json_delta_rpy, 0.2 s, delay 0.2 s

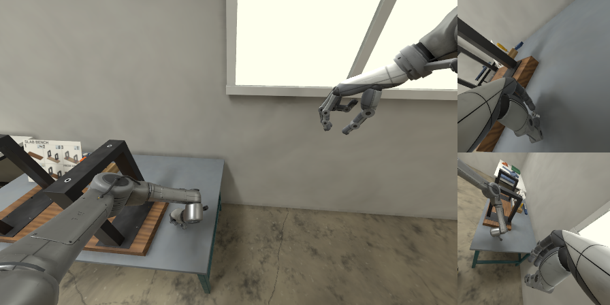R 485 -298 1302, 0 0 -100, 65 76 0, 24, tips 15 30 134, 25 71 135, 7 71 135, -11 43 71. L 571 247 673, -12 18 -98, -63 -78 -7, 8, tips 17 -34 123, 18 -68 124, 7 -47 80, -11 -43 71. Base. Head -2 37. Camera 142 -5 1490, 79 -3 -61, -4 -100 0

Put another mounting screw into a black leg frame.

{"left": {"grip": 0.00, "thumb": {"thumb_x": 0.5, "thumb_y": -3.4, "thumb_z": 0.0}, "index": {"index_x": 0.3, "index_y": 3.0, "index_z": 0.1}}}
